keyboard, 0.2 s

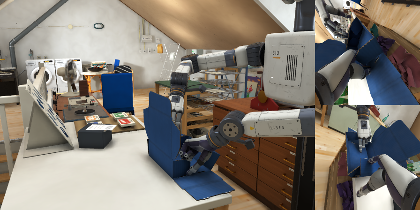R 65 331 1026, -11 99 -10, -18 -12 -98, 96, tips 15 -12 123, 22 105 125, 6 106 125, -10 41 66, -21 39 60. L 92 399 800, -49 86 -17, 34 1 -94, 28, tips 14 -45 123, 20 -110 122, 5 -65 120, -10 -41 64, -21 -39 59. Base. Camera 1264, -1 22 98, 100 3 0

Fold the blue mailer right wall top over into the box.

R> d8 r3 w1 k3 e11 l1 index 2 0 -1 L> x14 index 1 4 2
